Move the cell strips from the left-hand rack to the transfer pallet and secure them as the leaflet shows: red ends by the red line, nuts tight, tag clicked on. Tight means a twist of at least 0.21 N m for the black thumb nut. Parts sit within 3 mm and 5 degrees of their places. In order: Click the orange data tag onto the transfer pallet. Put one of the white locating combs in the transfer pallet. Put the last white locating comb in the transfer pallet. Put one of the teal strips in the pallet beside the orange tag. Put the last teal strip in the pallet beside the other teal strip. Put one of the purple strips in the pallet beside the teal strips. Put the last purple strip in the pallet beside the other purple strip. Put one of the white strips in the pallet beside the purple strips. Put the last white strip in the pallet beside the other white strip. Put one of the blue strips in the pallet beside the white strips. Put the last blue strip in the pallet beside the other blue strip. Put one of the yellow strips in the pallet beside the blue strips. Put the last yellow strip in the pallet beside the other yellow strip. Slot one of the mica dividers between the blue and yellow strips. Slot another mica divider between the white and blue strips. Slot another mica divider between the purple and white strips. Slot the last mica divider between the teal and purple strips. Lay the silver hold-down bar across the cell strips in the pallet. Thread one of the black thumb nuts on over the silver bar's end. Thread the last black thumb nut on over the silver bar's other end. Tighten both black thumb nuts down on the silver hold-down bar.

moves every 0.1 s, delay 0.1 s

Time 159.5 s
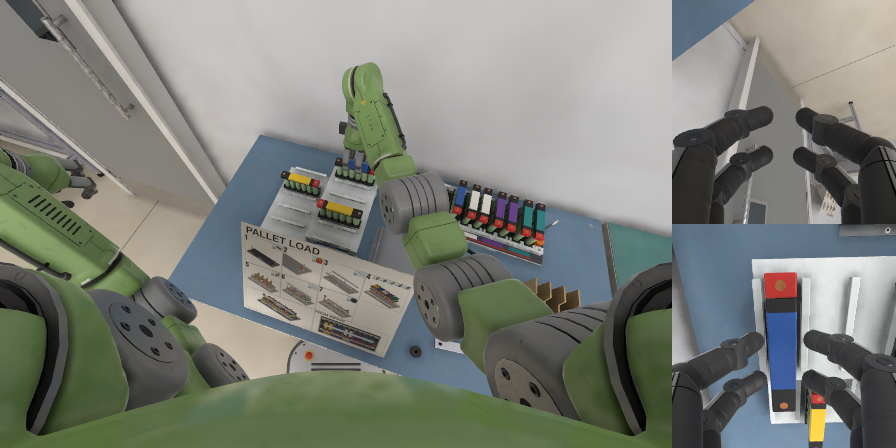C562 R516658389500600499468499405028t518478646i518522646m482522646r482478647e534599314 L371607329468587538423500436017t518516646i518483647m482483646r482516646e427612270 E500562

Rt500504500i500495500m500496500r500505500
Rt500504500i500495500m500496500r500500499
Rt500503499i500495498m500496499r500506498
R501500498t500510496i500485494m500486495r500517494
Rt500517492i500476488m500477489r500527488
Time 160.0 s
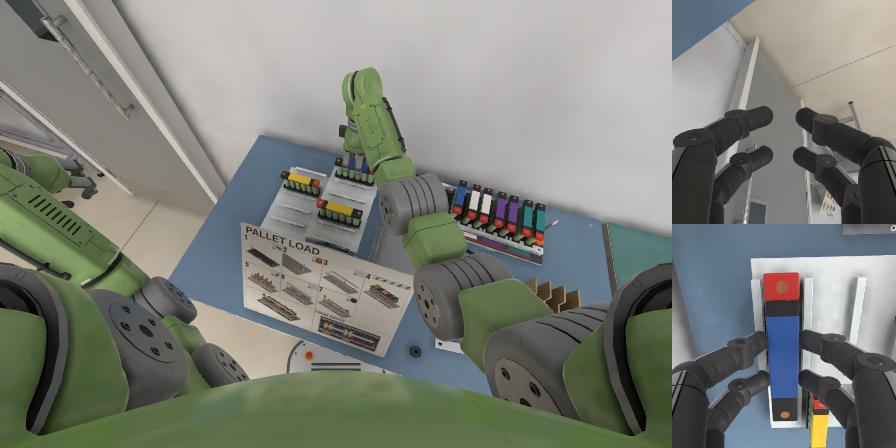C562 R516660389500600499468500405021t518481647i518518647m482518647r482481647e534599314 L371607329468587538423500436017t518516646i518483647m482483646r482516646e427612270 E500562

Rt500519492i500473487m500474488r500528487
Rt500518492
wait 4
R501499498
hold
hold
R507486497500504500500
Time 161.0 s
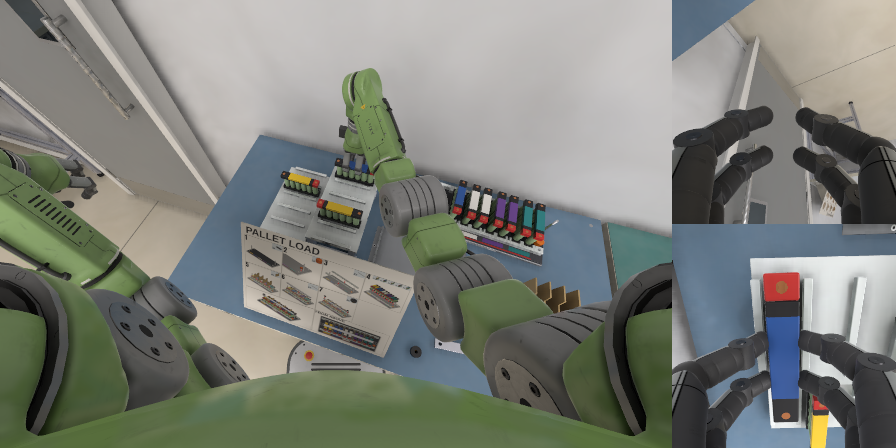C562 R516660389500600500468500405018t518483646i518517646m482517646r482483646e534600313 L371607328468587538423500436017t518516646i518483647m482483646r482516646e427612270 E500562

R515473496500509500500
R528472496501517500500
R540478494501523499500
R546483493501526499500
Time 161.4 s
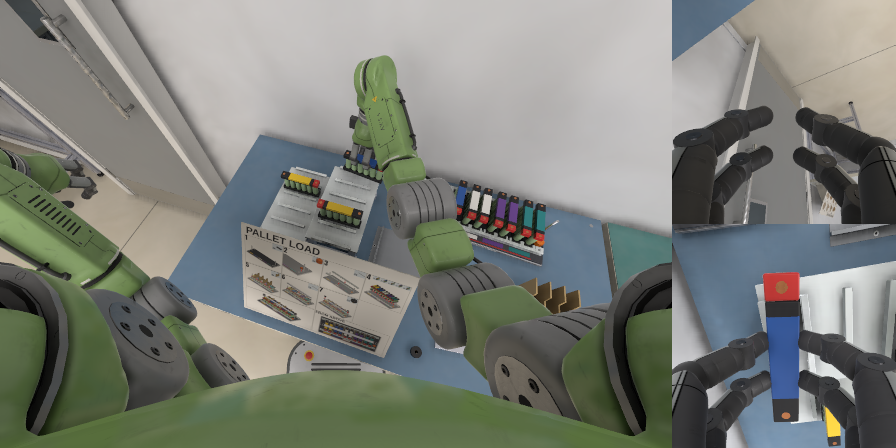C562 R525652387500600500451501413018t518483646i518517646m482517646r482483646e537599312 L371608328468587538423500436017t518516646i518483647m482483646r482516646e427612270 E500562

R546487493501528499500
R545492493500528499500e519501496
R545495493500527499500e519501497
R545499493500527499500e519504497
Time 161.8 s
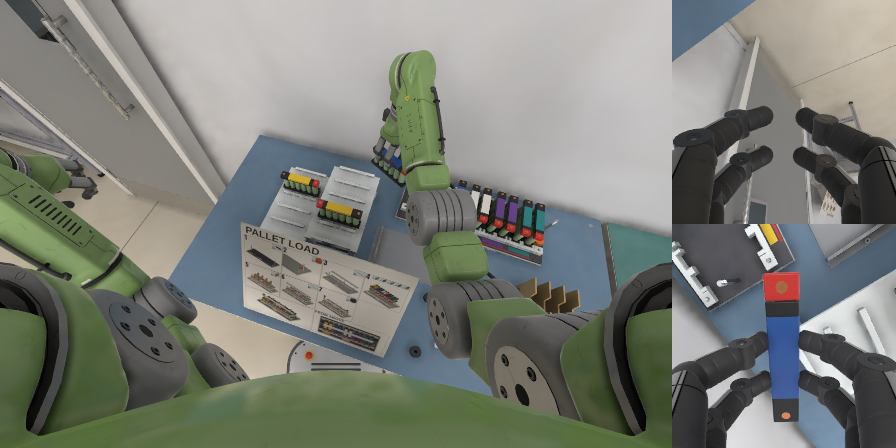C562 R544648385502600501420502440018t518483646i518517646m482517646r482483646e545602309 L371608329468587538423500436017t518516646i518483647m482483646r482516646e427612270 E500562

R545504493500527498500e518505497
R544508493500527498500e517506497
R545512493501527498500e518507497
R544517493501527499500e518510499 Le500499501
